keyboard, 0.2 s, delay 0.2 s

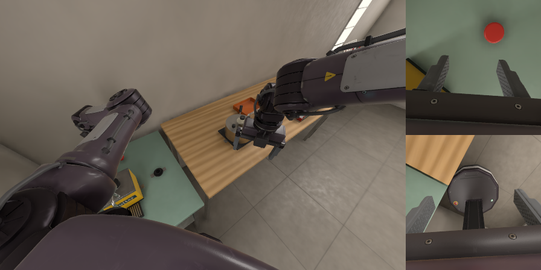R 173 386 269, 0 100 0, 94 0 -34, 110. L -499 632 418, -16 99 3, 26 1 97, 66. Base. Camera 764, 0 75 66, 100 0 0

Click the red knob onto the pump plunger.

L> a7 f29 w13 e2 j1
